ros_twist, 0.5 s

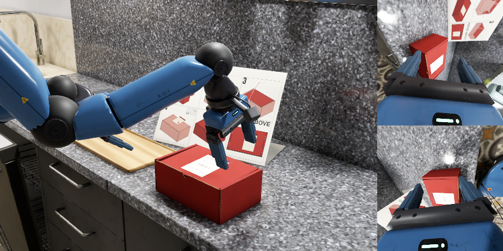R 660 -223 194, 31 14 -94, -86 -39 -34, 90. L 489 19 179, 81 13 -57, 56 10 82, 90. Base. Camera 272 -1029 576, 30 89 -34, 95 -33 0

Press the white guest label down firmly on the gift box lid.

finished: true
